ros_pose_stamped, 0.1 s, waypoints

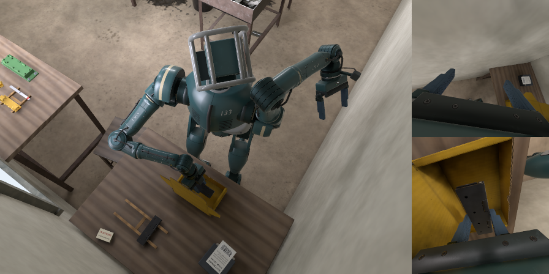R 343 21 906, 10 33 -94, -97 26 -1, 41. L 5 437 1291, 48 43 -76, 78 -60 16, 110. Base. Camera 678 202 2227, -40 -17 -90, -34 94 -2
right_pose: {position: {x: 0.3435, y: 0.0211, z: 0.9057}, orientation: {x: -0.600, y: 0.781, z: 0.101, w: 0.141}}
right_gripper: {position: 0.0413}
left_pose: {position: {x: 0.0051, y: 0.4372, z: 1.2908}, orientation: {x: -0.831, y: -0.438, z: -0.334, w: 0.082}}
left_gripper: {position: 0.1100}
base: {forward: 0.0000, left: 0.0000, turn_left: 0.000}

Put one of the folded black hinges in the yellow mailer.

right_pose: {position: {x: 0.3441, y: 0.0177, z: 0.8380}, orientation: {x: -0.597, y: 0.783, z: 0.102, w: 0.139}}
right_gripper: {position: 0.0314}
left_pose: {position: {x: 0.0050, y: 0.4372, z: 1.2904}, orientation: {x: -0.831, y: -0.437, z: -0.334, w: 0.082}}
base: {forward: -0.0003, left: 0.0002, turn_left: 0.000}
